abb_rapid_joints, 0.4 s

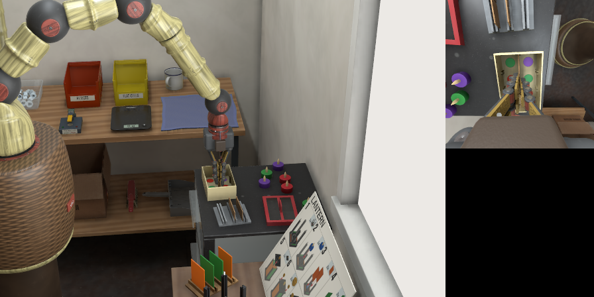R joints -25 44 29 76 0 31 99, 608 273 39, 0 0 -100, -96 -28 0, 1. Torso joints 414. Camera 864 -1671 1255, -11 86 -49, 99 12 0
MoveAbsJ [-25.2,44.4,28.6,75.8,0.1,30.8,99.1], vmax, fine, tool0;
g_MoveTo 0.5;
Set_torso [414.4];

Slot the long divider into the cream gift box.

MoveAbsJ [-25.2,44.4,28.7,75.8,0.0,30.6,99.3], vmax, fine, tool0;
g_MoveTo 4.5;
